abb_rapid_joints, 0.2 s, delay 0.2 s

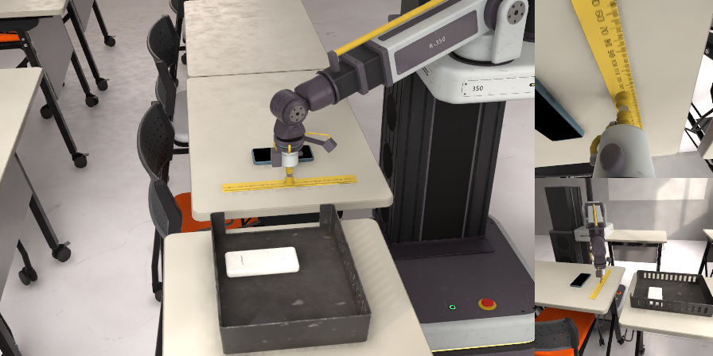R joints 68 75 41 43 0 -75 22, 259 -505 721, 0 0 -100, 100 0 0, 40. Torso joints 556. Camera 1732 -702 1627, -85 8 -51, 11 99 -2
MoveAbsJ [67.5,75.4,41.1,43.3,0.1,-75.4,22.5], vmax, fine, tool0;
g_MoveTo 40.0;
Set_torso [555.8];

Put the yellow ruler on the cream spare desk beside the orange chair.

MoveAbsJ [66.8,80.1,38.7,40.9,0.1,-80.0,23.2], vmax, fine, tool0;
